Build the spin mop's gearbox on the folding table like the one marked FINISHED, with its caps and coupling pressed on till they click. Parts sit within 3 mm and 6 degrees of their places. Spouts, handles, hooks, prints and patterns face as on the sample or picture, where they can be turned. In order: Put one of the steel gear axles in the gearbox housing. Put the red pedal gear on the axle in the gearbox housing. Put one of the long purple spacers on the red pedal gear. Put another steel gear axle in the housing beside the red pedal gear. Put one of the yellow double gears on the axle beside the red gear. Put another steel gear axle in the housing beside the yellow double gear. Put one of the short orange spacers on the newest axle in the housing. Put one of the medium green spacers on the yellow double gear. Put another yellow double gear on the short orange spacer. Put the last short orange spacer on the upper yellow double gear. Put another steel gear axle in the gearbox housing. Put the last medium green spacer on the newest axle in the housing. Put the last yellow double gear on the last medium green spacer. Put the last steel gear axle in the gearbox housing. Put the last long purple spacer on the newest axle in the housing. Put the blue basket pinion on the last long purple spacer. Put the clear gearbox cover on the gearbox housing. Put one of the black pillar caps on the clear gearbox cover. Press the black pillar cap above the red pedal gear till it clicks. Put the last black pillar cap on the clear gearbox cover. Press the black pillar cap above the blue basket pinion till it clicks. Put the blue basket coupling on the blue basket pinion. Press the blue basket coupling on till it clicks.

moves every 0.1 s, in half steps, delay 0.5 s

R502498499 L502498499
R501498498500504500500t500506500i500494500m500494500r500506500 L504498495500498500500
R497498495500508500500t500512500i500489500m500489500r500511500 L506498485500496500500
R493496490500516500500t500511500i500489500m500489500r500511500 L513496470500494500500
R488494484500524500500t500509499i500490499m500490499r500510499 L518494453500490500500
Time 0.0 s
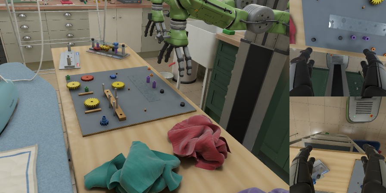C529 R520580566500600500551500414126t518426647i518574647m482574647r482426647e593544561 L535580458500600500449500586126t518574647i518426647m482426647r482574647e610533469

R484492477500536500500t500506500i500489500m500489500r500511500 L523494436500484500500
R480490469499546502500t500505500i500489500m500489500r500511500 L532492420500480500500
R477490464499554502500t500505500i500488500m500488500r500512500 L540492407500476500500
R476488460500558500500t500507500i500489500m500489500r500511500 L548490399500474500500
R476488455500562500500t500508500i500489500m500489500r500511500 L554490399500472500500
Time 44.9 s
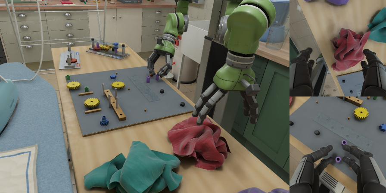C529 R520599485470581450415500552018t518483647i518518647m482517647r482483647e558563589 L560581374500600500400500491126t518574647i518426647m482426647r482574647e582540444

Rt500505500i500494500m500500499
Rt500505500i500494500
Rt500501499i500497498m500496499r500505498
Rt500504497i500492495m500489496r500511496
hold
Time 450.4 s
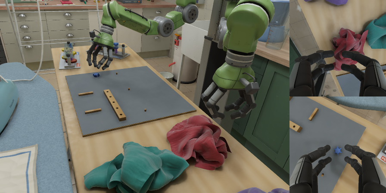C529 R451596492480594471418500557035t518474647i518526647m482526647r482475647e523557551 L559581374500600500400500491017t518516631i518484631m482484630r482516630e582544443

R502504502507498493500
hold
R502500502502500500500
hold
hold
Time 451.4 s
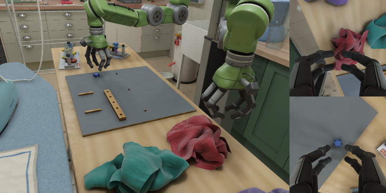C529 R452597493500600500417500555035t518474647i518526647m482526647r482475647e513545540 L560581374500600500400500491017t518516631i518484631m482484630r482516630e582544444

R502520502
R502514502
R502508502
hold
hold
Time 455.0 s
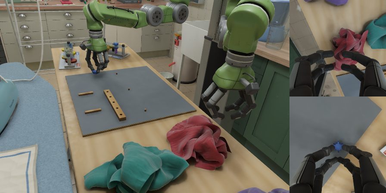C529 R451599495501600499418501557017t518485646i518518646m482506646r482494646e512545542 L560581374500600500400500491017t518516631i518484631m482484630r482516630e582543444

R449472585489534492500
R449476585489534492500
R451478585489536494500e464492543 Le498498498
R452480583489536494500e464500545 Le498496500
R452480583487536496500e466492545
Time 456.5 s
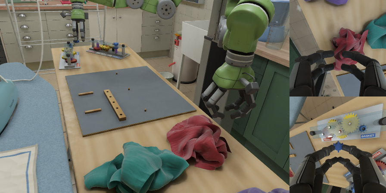C529 R414582553503593464493536593017t518485646i518518646m482506646r482494646e489530573 L559581374500600500400500491017t518516631i518484631m482484630r482516630e582543444

R497510508
R502506502
hold
hold
R502500500
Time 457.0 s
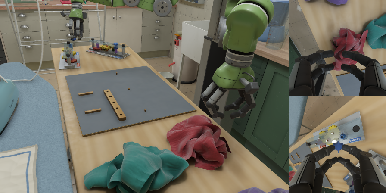C529 R409584561498591459505541591017t518485646i518518646m482506646r482494646e487530579 L559581374500600500400500491017t518516631i518484631m482484630r482516630e582543444

hold
hold
hold
hold
hold
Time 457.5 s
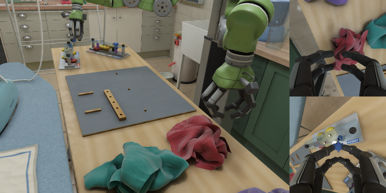C529 R408585562497591460505541591017t518485646i518518646m482506646r482494646e487531579 L559581374500600500400500491017t518516631i518484631m482484630r482516630e582543444

R504498499
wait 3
R496500501
R489502502500498500500
R485502504
R486502502500498502500
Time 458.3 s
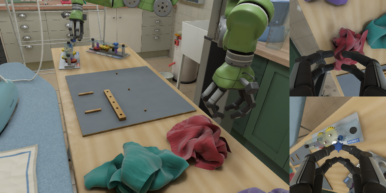C529 R409585561497591460505541591017t518485646i518518646m482506646r482494646e487531579 L559581374500600500400500491017t518516631i518484631m482484630r482516630e582543444

R489504502
R496504501
R500504502
R502504500
hold
hold
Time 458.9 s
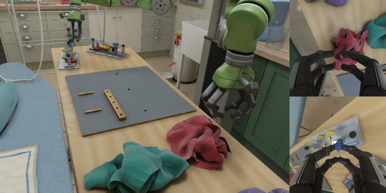C529 R405586562498591459504541591017t518485646i518518646m482506646r482494646e483529579 L559581374500600500400500491017t518516631i518484631m482484630r482516630e582543444

hold
R502500502
hold
R502500502
R502500500
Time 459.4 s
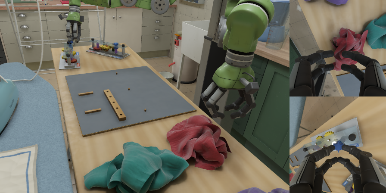C529 R405588562498591459504541591017t518485646i518518646m482506646r482494646e483530579 L559581374500600500400500491017t518516631i518484631m482484630r482516630e582543444

R502500498
R503498494
R503498492
R501498494
hold
R502498498
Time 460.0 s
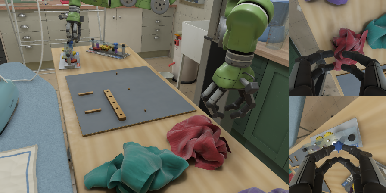C529 R404588562498591459504541591017t518485646i518518646m482506646r482494646e483530579 L559581374500600500400500491017t518516631i518484631m482484630r482516630e582543444

hold
hold
hold
R502498498512500500500
R501496494525500498500
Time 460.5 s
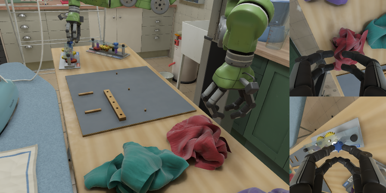C529 R404588561498591459504541591017t518485646i518518646m482506646r482494646e483530578 L559581374500600500400500491017t518516631i518484631m482484630r482516630e582543444

R502496490533500497500
R504498490533500499500
R504498490531500499500
R503500492529500499500
R501500494527500498500
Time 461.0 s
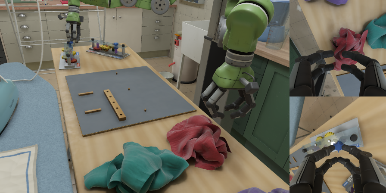C529 R404588560498594467504533594017t518486646i518518646m482506646r482494645e483529576 L559581374500600499400500491017t518516631i518484631m482484630r482516630e582543444

R503502494523500498500
R502504498514500498500
hold
hold
hold
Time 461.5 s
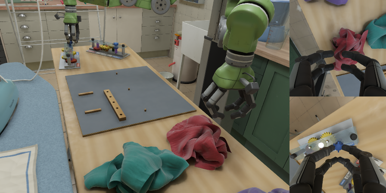C529 R404588559499600493504507600017t518486646i518518646m482506646r482494646e482528567 L560581374500600500400500491017t518516631i518484631m482484630r482516630e582543444

R504502503
Re500508500
R504500503
hold
R501502504500500500500t500504499i500491497
hold
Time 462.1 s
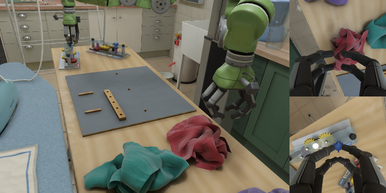C529 R404588558500600500504500600017t518486646i518518646m482506646r482494646e482527565 L560581374500600500400500491017t518516631i518484631m482484630r482516630e582543444

hold
R504502503
R504504503
hold
R504504503
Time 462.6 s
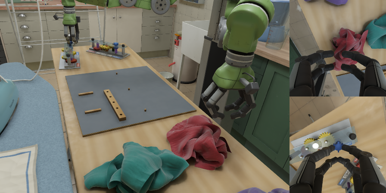C529 R404588559500600500504500600017t518485646i518518646m482506646r482494646e482528565 L560581374500600500400500491017t518516631i518484631m482484630r482516630e582543444

hold
hold
R502500502
R501496504
R503494505
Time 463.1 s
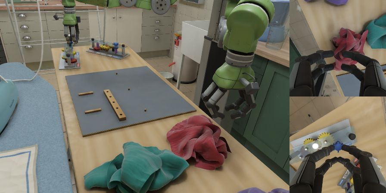C529 R404588559499600500504500600017t518485647i518518646m482506646r482494646e482528566 L560581374500600500400500491017t518516631i518484631m482484630r482516630e582543444

R503492505496500499500t500506498
R503496507484500501500
R502496512471500501500
R503500517463500502500
R501500516461500502500
